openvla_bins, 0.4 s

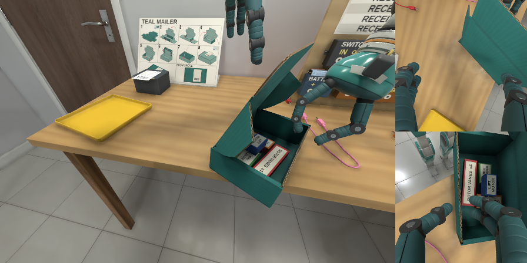R 231 -1 300, -42 81 40, -74 -57 37, 26, tips 0 -23 145, 12 21 146, -12 21 147. L 89 -177 280, 23 65 72, 5 73 -68, 126, tips 0 75 146, 12 -74 146, -12 -74 147. Base. Head 12 38. Camera 271, 0 -79 -62

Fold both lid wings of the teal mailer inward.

129 129 128 127 128 127 52 128 129 128 128 128 128 128 127 128 128 128 128 128 128 128 255 128 128 128 128 128 128 128 128 128 128 128 128 128 128
